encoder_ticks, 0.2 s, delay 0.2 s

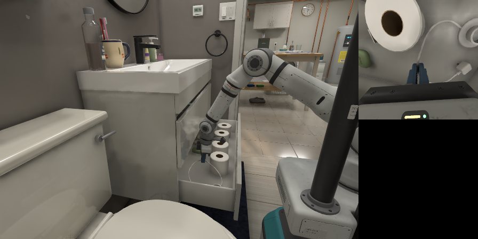R joints -66 56 95 -12 20 -28, 321 541 392, 13 12 -98, -96 -24 -16, 4. Torso joints 151. Camera -583 396 969, 90 27 -35, 28 -96 -2
1300,2681,3131,1911,2280,1735,4,151

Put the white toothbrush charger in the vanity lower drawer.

1320,2758,3061,2093,2304,1548,0,151
